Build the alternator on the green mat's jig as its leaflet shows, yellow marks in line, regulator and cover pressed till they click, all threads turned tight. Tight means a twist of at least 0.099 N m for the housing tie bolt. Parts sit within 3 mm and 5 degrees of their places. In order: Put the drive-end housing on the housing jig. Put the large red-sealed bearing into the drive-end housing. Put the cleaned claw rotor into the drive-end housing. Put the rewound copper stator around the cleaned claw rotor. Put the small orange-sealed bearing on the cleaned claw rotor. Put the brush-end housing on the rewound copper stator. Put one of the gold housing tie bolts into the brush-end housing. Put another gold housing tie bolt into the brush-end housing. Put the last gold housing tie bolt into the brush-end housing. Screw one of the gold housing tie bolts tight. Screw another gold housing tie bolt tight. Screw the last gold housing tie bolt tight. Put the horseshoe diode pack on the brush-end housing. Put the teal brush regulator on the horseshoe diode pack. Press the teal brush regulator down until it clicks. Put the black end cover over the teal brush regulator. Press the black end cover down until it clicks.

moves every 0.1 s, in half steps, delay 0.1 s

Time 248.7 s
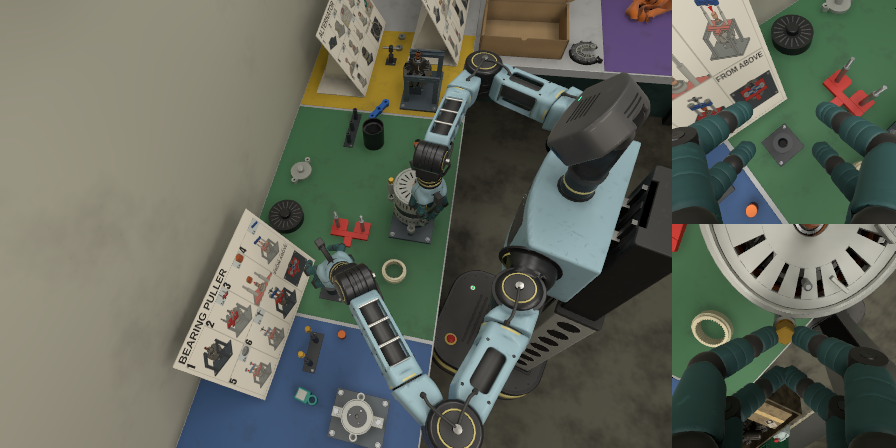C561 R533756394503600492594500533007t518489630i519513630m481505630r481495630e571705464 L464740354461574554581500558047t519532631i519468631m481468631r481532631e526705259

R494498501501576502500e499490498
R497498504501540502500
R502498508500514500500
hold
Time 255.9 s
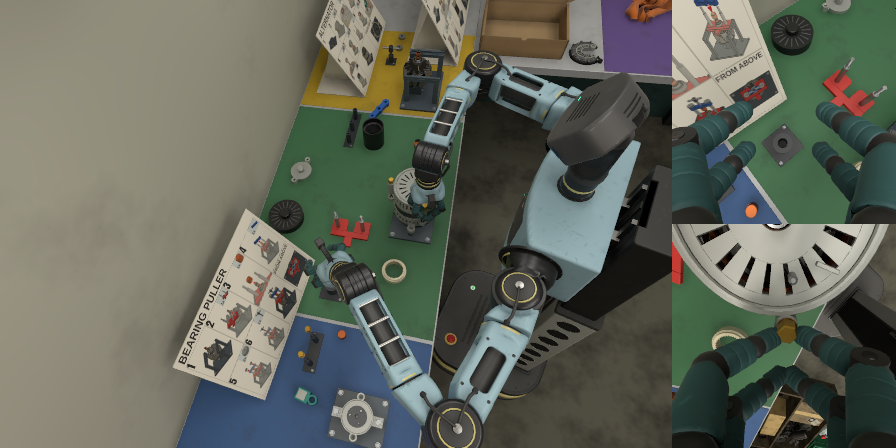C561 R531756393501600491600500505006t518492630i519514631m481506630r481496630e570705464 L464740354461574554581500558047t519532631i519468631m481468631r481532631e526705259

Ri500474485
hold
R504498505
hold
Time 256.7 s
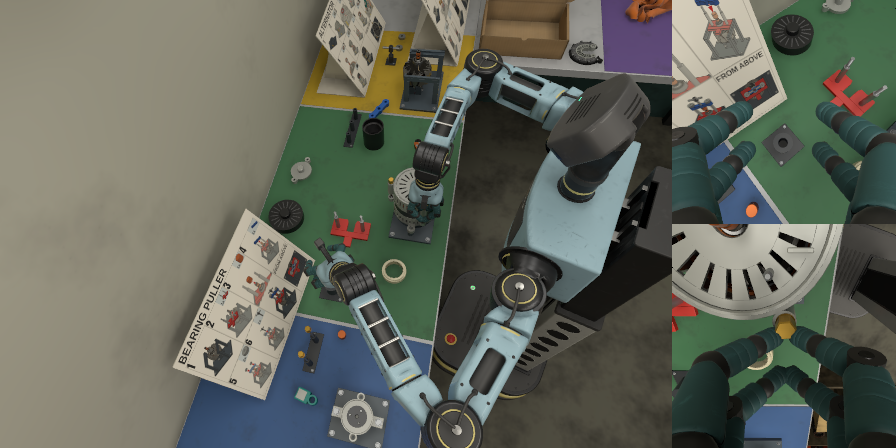C561 R529756393497600491596500471003t518492630i519511630m481506630r481496630e571704464 L464740353461574555581500558047t519532631i519468631m481468631r481532631e526705259

Ri499476486
hold
hold
hold
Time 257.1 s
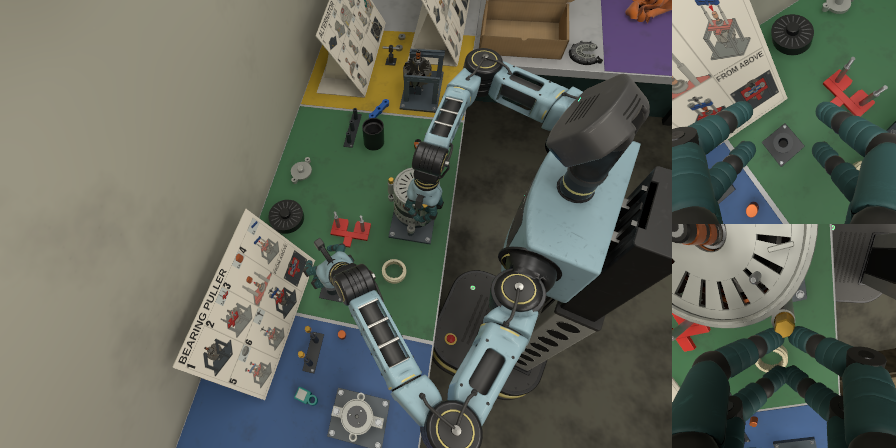C561 R528756393496600492590500456002t517493630i519511630m481506630r481496630e571703464 L464740353461574555581500558047t519532631i519468631m481468631r481532631e526705259

R504496509500528500500
R501496511500552500500
R501494511502548499500t502519490i499476487
R505496511502528499500i499478488
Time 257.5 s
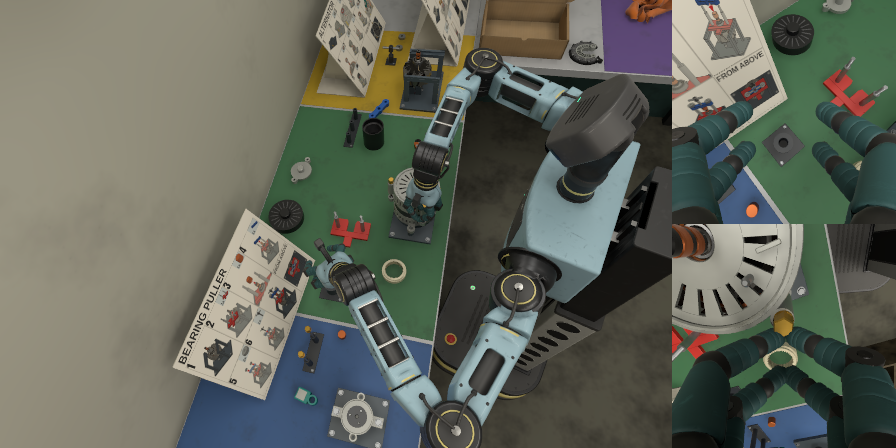C561 R527756393494600492581500441000t517495630i519508628m481506630r481496630e571703464 L464740353461574555581500558047t519532631i519468631m481468631r481532631e526705259

Rt501516491i500479488
R511496508
hold
hold
R511494508t501514492i500481489m500476485r500523484
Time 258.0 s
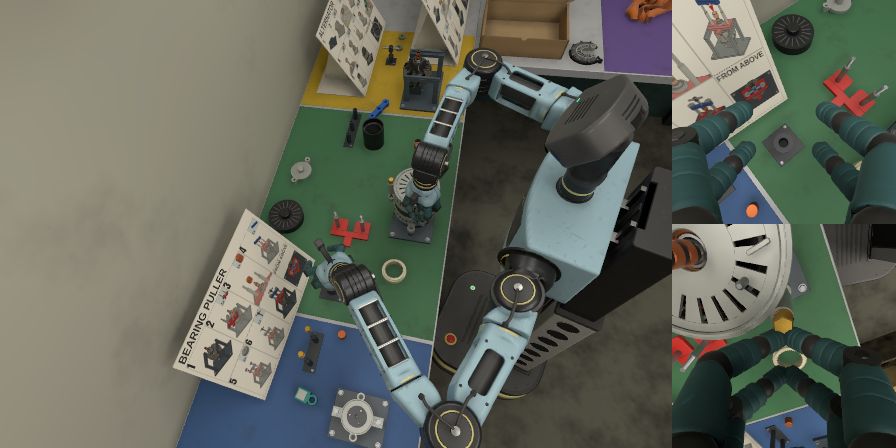C561 R527756394494600493576500435000t517495629i519507628m481506630r481496630e571703464 L464740353461574555581500558047t519532631i519468631m481468631r481532631e526705259

Rt501503497i500493496m500490493r500509493
Rt501491501i500506502m500506500r500492500
Rt501487501i500511502m500512501r500486501
Rt501487502i500512503
Rt502491501i500510502
Rt501497501i500504501
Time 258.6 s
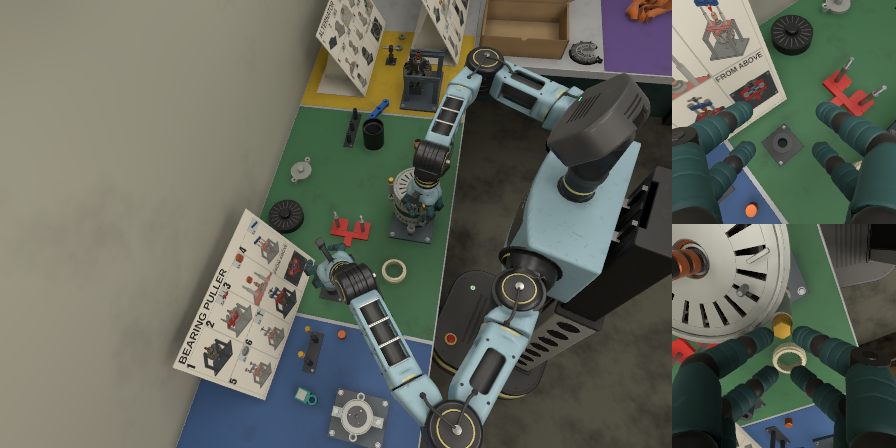C561 R528755395494600493576500435017t518483631i519516630m481515630r481485631e571702464 L465740354461574554581500558047t519532631i519468631m481468631r481532631e526705259

Rt501499500i500501500
Rt500501500i500499500
R504500500500492500500
R510496498500454500500i500499500
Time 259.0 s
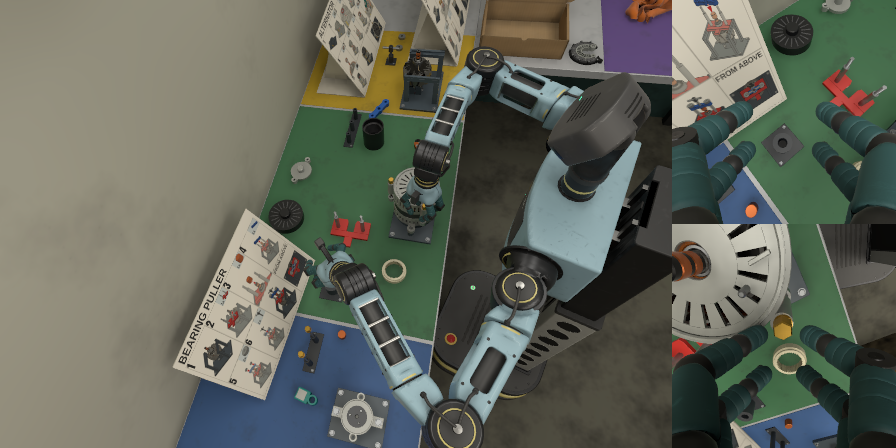C561 R528755395495600494576500435023t519480631i519520631m481518631r481482631e571702464 L464740354461574555581500558047t519532631i519468631m481468631r481532631e526705259

R515494495500410500500t499501500
R519496493500378500500
R521502497500366500500t500505500i500494500m500496500r500505500
R522508500500364500500t500505500
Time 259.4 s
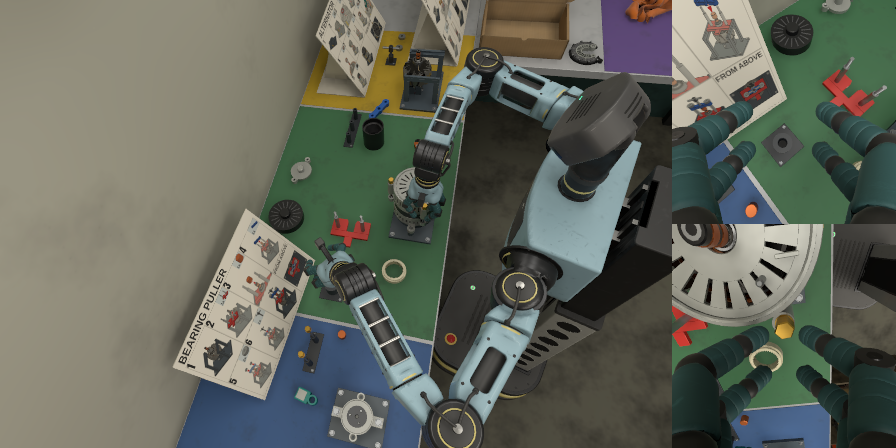C561 R529754394498600492596500472021t518481631i519519631m481518631r481482631e570703463 L464740354461574554581500558047t519532631i519468631m481468631r481532631e526705259

R522508505498370501500t500505500i500494500m500496500r500505500
R516506506498408501500t500505500i500499499m500496500r500505500
Rt500505500m500496500r500505500
Rt500505500m500496500r500505500
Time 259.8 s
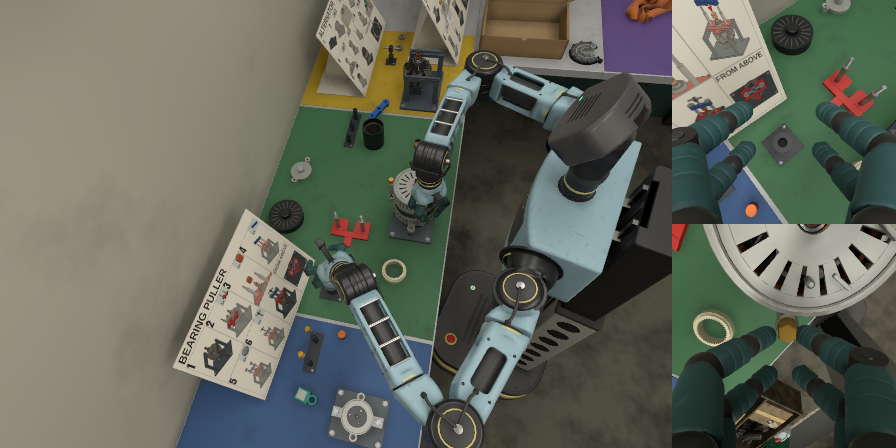C561 R533756394504600492589500545013t518487631i519516632m481514631r481487631e571705464 L464740354461574554581500558047t519532631i519468631m481468631r481532631e526705259

Rt500500499m500496500r500505500
Rt500499500i500499500m500496500r500505500
Rm500496500r500504500
R503498501500502500500m500496500
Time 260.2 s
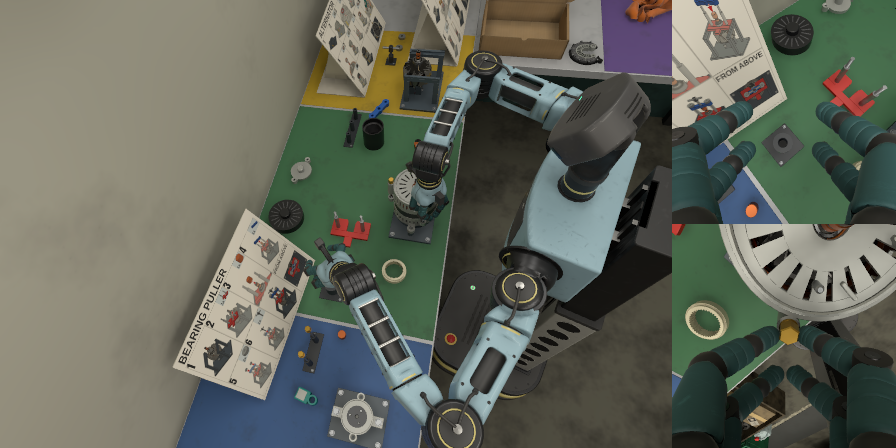C561 R533756394504600492586500551012t518489631i519518631m481509631r481493631e571705464 L464740354461574554581500558047t519532631i519468631m481468631r481532631e526705259

Rt500504498i500494498m500496498r500504498
Rt500510495i500485494m500487493r500514492
Rt500515493i500476489m500479488r500522487
Rt500516492i500474487m500477486r500524485
Rt500515493r500523486
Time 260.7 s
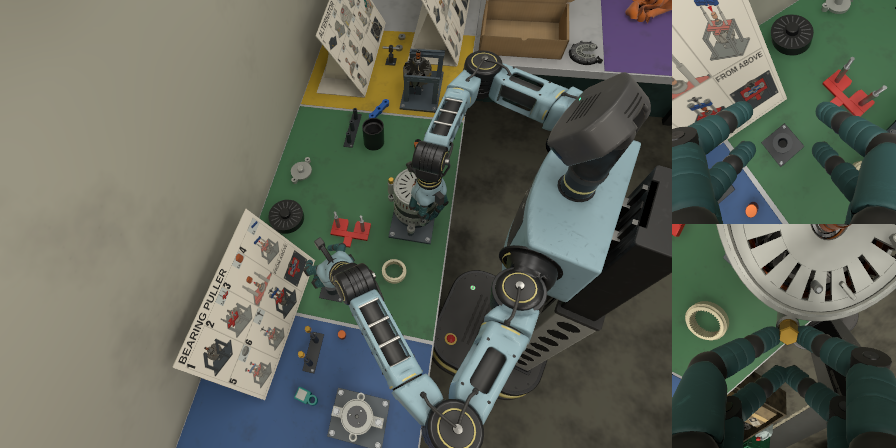C561 R533756394504600492587500550008t518491630i519515631m481506630r481496630e571705464 L464740354461574554581500558047t519532631i519468631m481468631r481532631e526705259

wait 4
R505498502
R506498504
hold
R506496504
hold
hold
R501498502500534500500
R496498500500564500500
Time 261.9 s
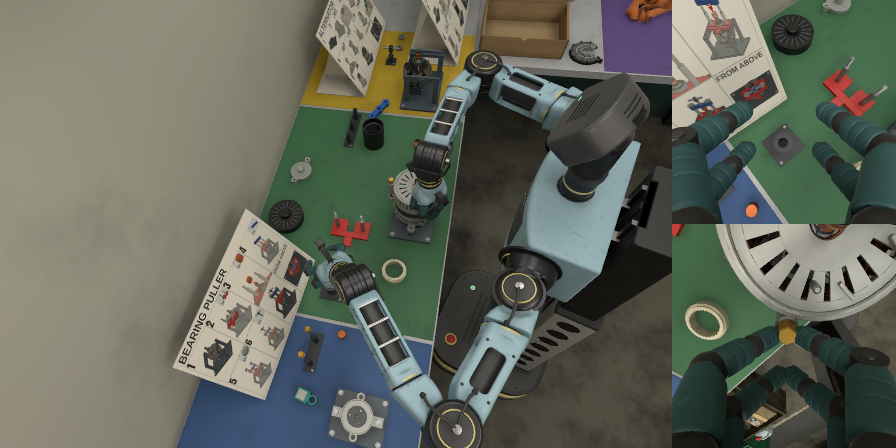C561 R533756394504600492587500550008t518490630i519515631m481506630r481496630e571705464 L464740354461574554581500558047t519532631i519468631m481468631r481532631e526705259

R496498500500560500500
hold
hold
hold
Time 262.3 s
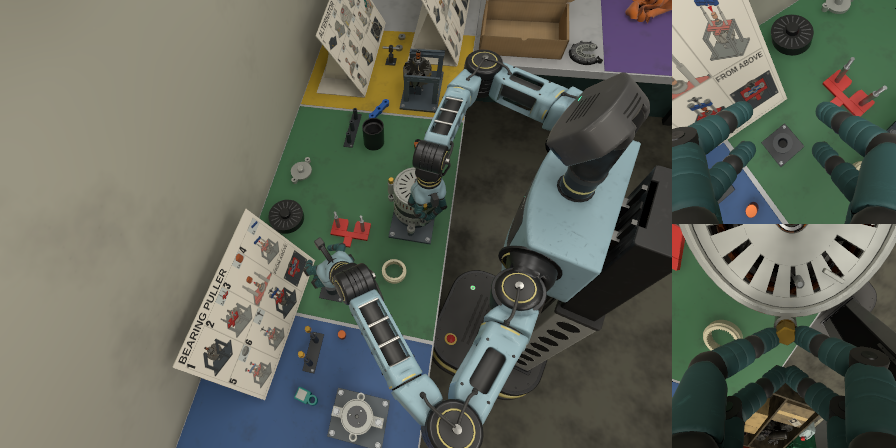C561 R532756394502600491597500523008t517490630i519514631m481506630r481496630e571705464 L464740354461574554581500558047t519532631i519468631m481468631r481532631e526705259

hold
Rt501512495i500482492m500483491r500517490
R505496502t500504498i500494497m500494497r500506497
Rt500499500i500501500m500501500r500499500
Rt500497500i500503500m500503500r500497500
Rt500496500i500505500m500505500r500495500
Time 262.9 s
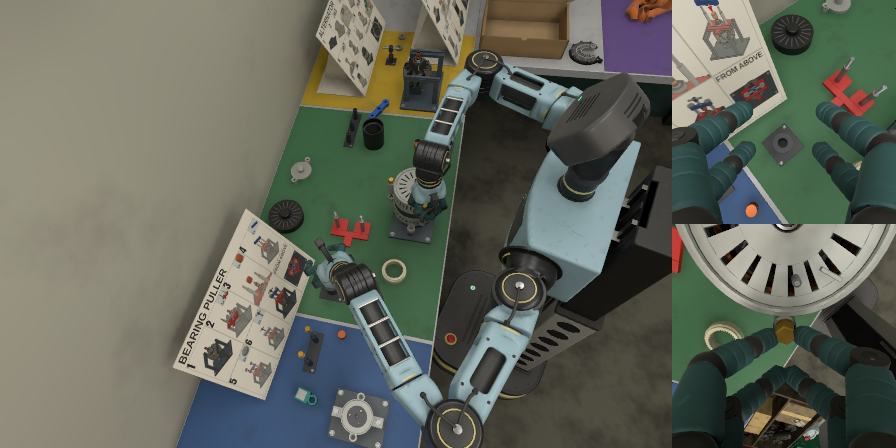C561 R532756394502600491598500522010t517488631i519515631m481507630r481495630e571705464 L464740354461574554581500558047t519532631i519468631m481468631r481532631e526705259

Rt501493499i500508500m500509500r500489500
Ri500504500r500489500
Rt501497500i500499500m500506500
hold
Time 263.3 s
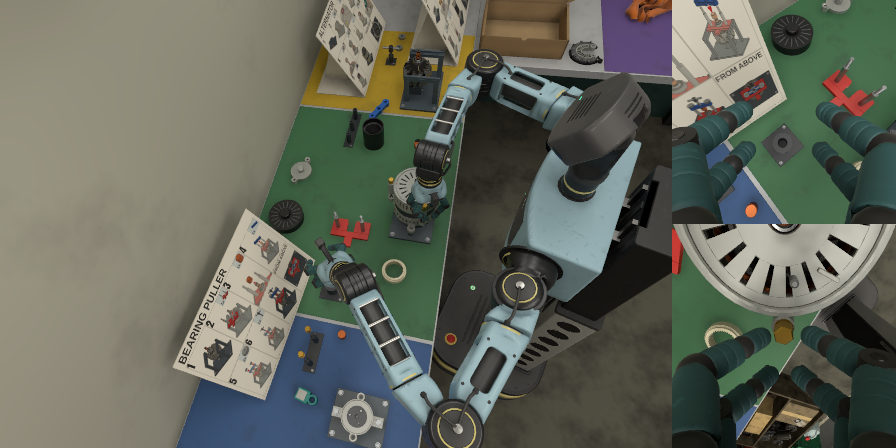C561 R532755394502600491598500522023t518482630i519521631m481515631r481486631e571705464 L464740354461574554581500558047t519532631i519468631m481468631r481532631e526705259

hold
R503500501
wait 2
R501472502500496500500t500499500i500502500m500502500r500498500
R498448505500488500500
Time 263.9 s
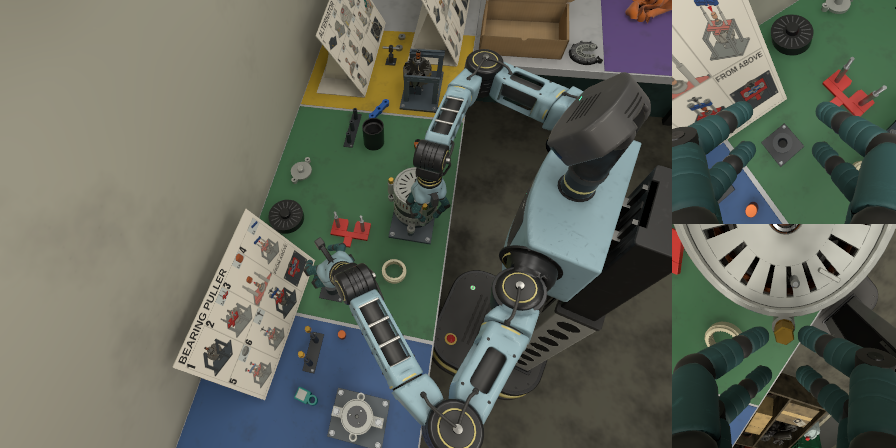C561 R532756394502600491598500522021t518481631i519518631m481518630r481482631e571705464 L464740354461574554581500558047t519532631i519468631m481468631r481532631e526705259

R494444512501474502500
R492458517501460502500
R488476521500448500500
R487486524500442500500
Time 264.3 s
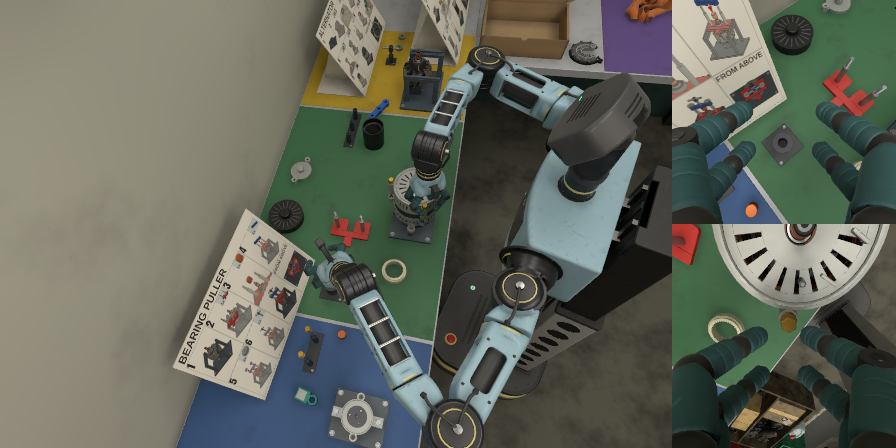C561 R531748396502600492594501534024t518480631i519520631m481520631r481480631e571701464 L464740354461574554581500558047t519532631i519468631m481468631r481532631e526705259

R485492525502438499500
R485494525500438500500
R485496525500436500500
R485496525501436502500
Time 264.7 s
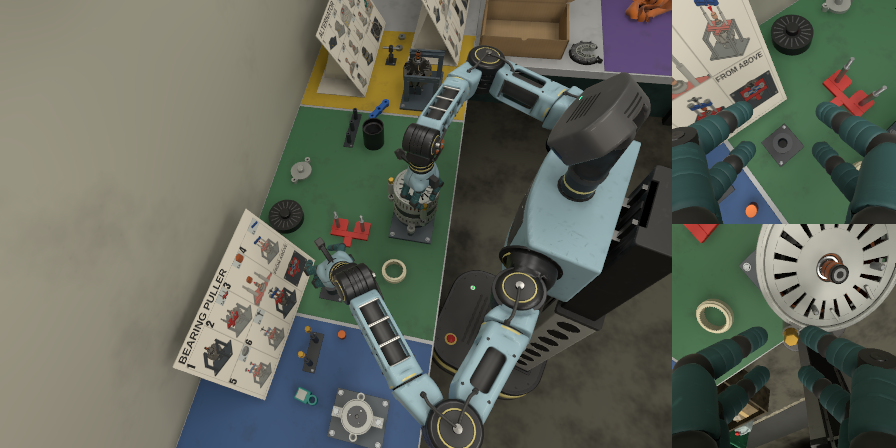C561 R528746400506600493576500565024t518480631i519520631m481520631r481480631e571702464 L464740354461574554581500558047t519532631i519468631m481468631r481532631e526705259

R485494525501436502500
R485494525501438502500
R485494525500438500500
R486496527500438500500
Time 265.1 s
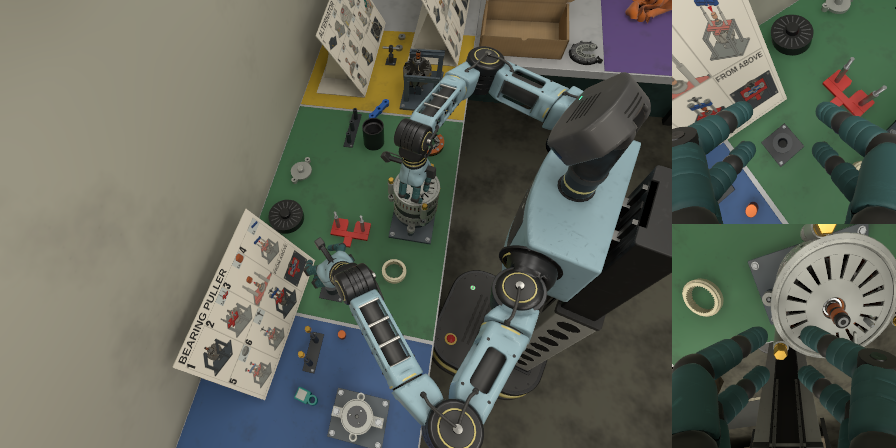C561 R525745404508600496546500589024t518480631i519520631m481520631r481480631e571702464 L464740354461574554581500558047t519532631i519468631m481468631r481532631e526705259

R486496527500436500500
R488496526501436502500
R487498524501438502500e499488498
R485498525501438502500e502476499
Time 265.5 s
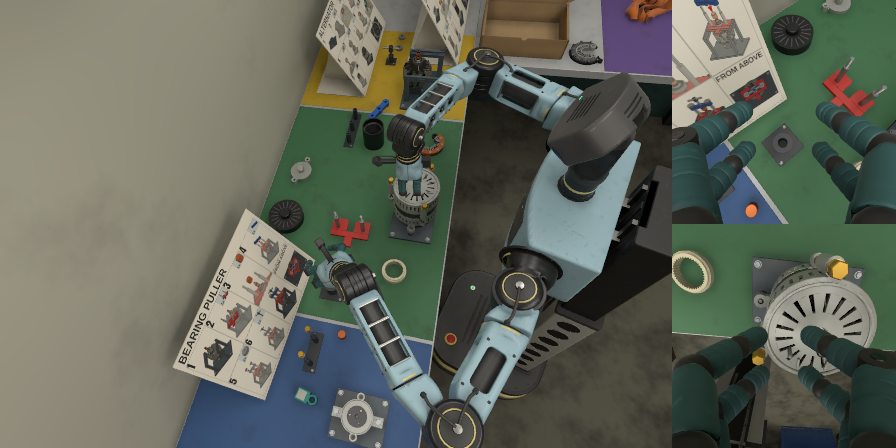C561 R522744409509600499509500600024t518480631i519520631m481520631r481480631e570702463 L464740354461574554581500558047t519532631i519468631m481468631r481532631e526705259

R485500525500438500500e502478499
R486498527500436500500e502484499
R486498527501436502500e499492498
R486498527501436502500
